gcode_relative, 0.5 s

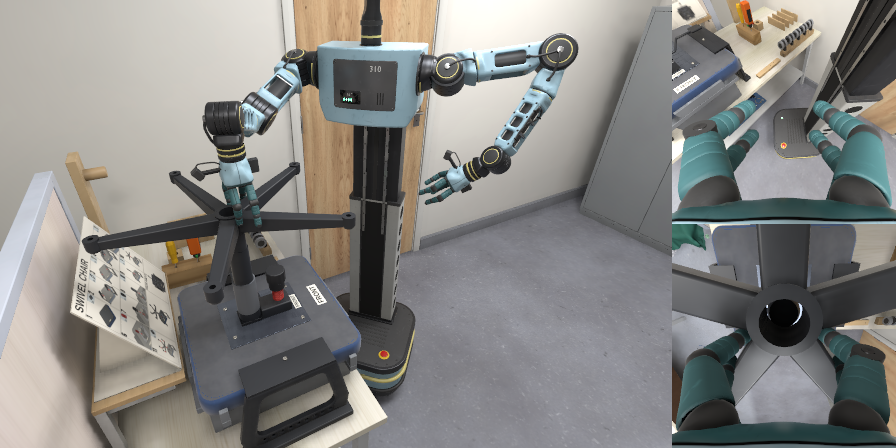R 616 -145 1192, -1 1 -100, -69 -72 0, 61, tips 18 -38 131, 19 39 131, -19 66 130, -19 -64 131. L 147 230 1077, -5 -80 -60, -100 7 0, 59, tips 19 38 131, 19 -37 131, -19 -37 131, -19 37 131. Base. Camera 1272 339 1635, -80 -30 -52, -34 94 -2

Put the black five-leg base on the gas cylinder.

T1 G91 G1 X-4.1 Y0.4 Z-27.5 A0.0 B-0.1 C0.0 S46.1
T1 M100 (middle) 1.0 1.1 0.0
T1 M100 (ring) 1.0 3.8 -1.0
T2 G91 G1 X-2.9 Y0.7 Z0.3 A-0.1 B-0.1 C0.0 S60.1
